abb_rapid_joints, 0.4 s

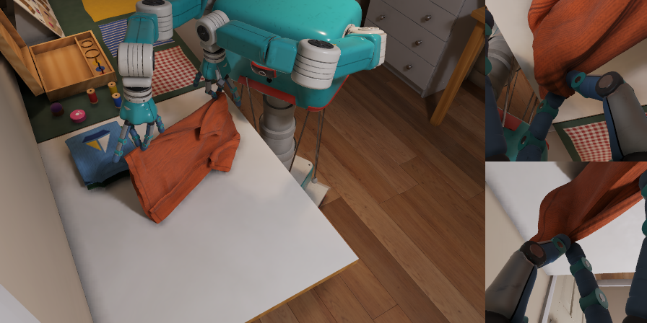R joints 108 18 -68 34 87 -94 -51, 630 -62 258, 22 1 -97, 0 100 1, 0, tips 0 -4 125, 75 0 122, 0 8 128, -81 0 120. L joints 114 23 -76 99 -69 85 98, 323 -53 196, 0 0 -100, 100 -2 0, 3, tips 0 8 123, 75 0 122, 0 -8 123, -76 0 122. Torso joints 369. Base. Camera 1077 497 982, -55 -34 -76, -53 85 0
T_ROB_R: MoveAbsJ [108.5,18.2,-68.1,34.4,87.2,-94.2,-50.8], vmax, fine, tool0;
T_ROB_R: g_MoveTo 0.0;
T_ROB_R: Set_thumb [0.0,-4.3,124.6];
T_ROB_R: Set_index [75.5,0.0,121.6];
T_ROB_R: Set_middle [0.0,8.1,127.6];
T_ROB_R: Set_ring [-80.5,0.0,120.3];
T_ROB_L: MoveAbsJ [114.0,22.6,-75.6,98.6,-69.1,84.9,97.9], vmax, fine, tool0;
T_ROB_L: g_MoveTo 3.1;
T_ROB_L: Set_thumb [0.0,8.4,123.0];
T_ROB_L: Set_index [75.2,0.0,121.9];
T_ROB_L: Set_middle [0.0,-8.1,122.7];
T_ROB_L: Set_ring [-75.7,0.0,121.8];
Set_torso [369.3];
Set_base [0.0,0.0,0.0];

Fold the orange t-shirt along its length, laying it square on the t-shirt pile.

T_ROB_R: MoveAbsJ [115.9,20.1,-70.2,30.7,92.3,-99.2,-46.4], vmax, fine, tool0;
T_ROB_R: Set_thumb [0.0,6.8,118.5];
T_ROB_R: Set_index [75.6,0.0,121.8];
T_ROB_R: Set_middle [0.0,-12.4,116.7];
T_ROB_R: Set_ring [-85.0,0.0,117.7];
T_ROB_L: MoveAbsJ [117.5,27.9,-69.8,98.7,-63.3,92.1,89.2], vmax, fine, tool0;
T_ROB_L: g_MoveTo 0.1;
T_ROB_L: Set_thumb [0.0,0.5,119.0];
T_ROB_L: Set_index [76.1,0.0,122.0];
T_ROB_L: Set_middle [0.0,3.3,116.2];
T_ROB_L: Set_ring [-75.4,0.0,122.0];
Set_base [-0.2,0.0,0.0];
